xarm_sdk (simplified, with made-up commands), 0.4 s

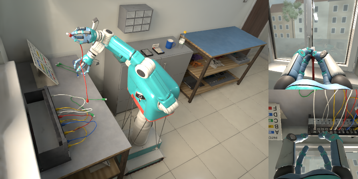R 522 -197 326, 64 5 -76, 48 75 46, 42, tips 0 -27 123, 28 0 123, 0 28 123, -28 0 124. L 579 -25 686, 94 23 27, -2 -72 69, 2, tips 0 0 121, 7 0 123, 0 -16 122, -15 0 122. Base. Camera 762 906 1164, -41 -63 -66, -89 43 14
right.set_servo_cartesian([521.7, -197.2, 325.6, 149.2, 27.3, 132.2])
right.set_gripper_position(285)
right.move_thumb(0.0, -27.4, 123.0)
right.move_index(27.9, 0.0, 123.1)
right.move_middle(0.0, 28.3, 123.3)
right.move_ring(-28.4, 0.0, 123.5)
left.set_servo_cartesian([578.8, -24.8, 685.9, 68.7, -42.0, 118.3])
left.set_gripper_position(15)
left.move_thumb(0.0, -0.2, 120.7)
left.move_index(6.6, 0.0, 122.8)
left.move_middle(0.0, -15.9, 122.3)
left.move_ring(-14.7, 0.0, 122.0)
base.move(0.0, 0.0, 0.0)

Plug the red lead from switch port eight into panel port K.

right.set_servo_cartesian([480.3, -124.2, 300.4, 146.5, 28.6, 135.8])
right.set_gripper_position(218)
right.move_thumb(0.0, -22.0, 122.0)
right.move_index(20.4, 0.0, 121.1)
right.move_middle(0.0, 20.2, 121.3)
right.move_ring(-19.8, 0.0, 121.5)
left.set_servo_cartesian([578.9, -24.5, 685.9, 68.8, -42.0, 118.2])
left.set_gripper_position(0)
left.move_thumb(0.0, -22.1, 101.8)
left.move_index(-28.4, 0.0, 88.8)
left.move_middle(3.0, 20.1, 92.3)
left.move_ring(18.3, -4.0, 97.0)
